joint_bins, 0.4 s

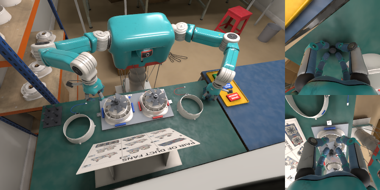R joints 99 81 -62 101 -70 107 100, 449 -340 175, 0 0 -100, -60 80 0, 29, tips 0 -21 123, 21 0 123, 0 21 123, -21 0 123. L joints 86 71 -72 96 -83 88 53, 514 324 15, 1 -1 -100, 99 16 1, 27, tips 0 20 123, 21 0 123, 0 -21 123, -21 0 123. Torso joints 266. Base. Camera 846 -262 764, -50 20 -84, 28 96 6

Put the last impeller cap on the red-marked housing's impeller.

128 128 128 128 128 128 128 58 128 128 128 128 128 128 128 128 128 128 128 128 128 128 128 128 128 128 128 36 128 124 128 123 128 128 128 132 128 133 128 128 128 128 128 128
